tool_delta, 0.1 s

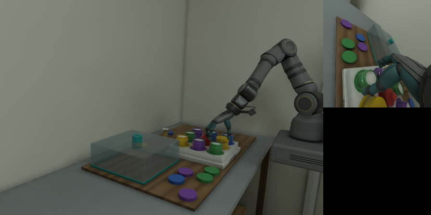R 248 294 973, -2 100 3, -99 -2 -14, 71, tips 13 -3 104, 18 80 106, 4 81 105. Base. Camera 420, 1 18 98, 100 -4 0

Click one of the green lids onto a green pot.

R555533531501502498499t500500500i500500500m500500500 B500500500
